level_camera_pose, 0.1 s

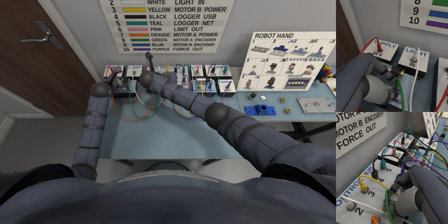R -1 592 510, -10 83 55, 98 1 18, 2, tips 15 34 125, 17 57 126, 6 45 64, -11 42 56, -22 41 51. L -229 590 469, 45 82 36, 64 -2 -77, 1, tips 14 -34 125, 17 -56 126, 7 -45 63, -10 -43 56, -22 -42 51. Base. Head 0 63. Camera 666, 0 89 45, 100 0 0
R500648377490583555598501518002t500500500i500500500m500500500r500500500l500500500 L443647367545582536564498423001t500500500i500500500m500500500r500500500l500500500 B500500500 E500500

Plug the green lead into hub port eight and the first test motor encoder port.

R500648378490583555598501518000t501510497i501489496m500500499l501500500 L443648367545582535564498424000t503479493i502519492
